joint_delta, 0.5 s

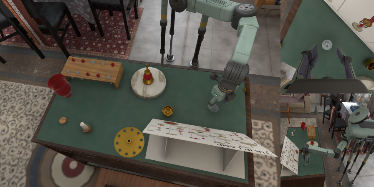R joints -71 101 85 75 81 98 125, 733 320 87, 0 0 -100, 75 -66 0, 60. Torso joints 607. Base. Camera 1199 203 920, -41 -25 -88, -37 93 -9

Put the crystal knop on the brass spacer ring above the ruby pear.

R498493504503504493493500
